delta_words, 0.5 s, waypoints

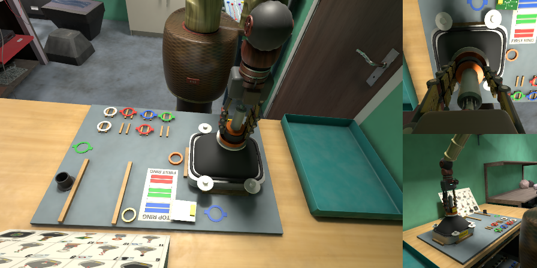R 139 428 406, 0 100 1, -100 0 0, 57. Base. Camera 1400, 8 75 66, 99 -10 0

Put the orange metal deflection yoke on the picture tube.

R down 2 cw 1 open 10
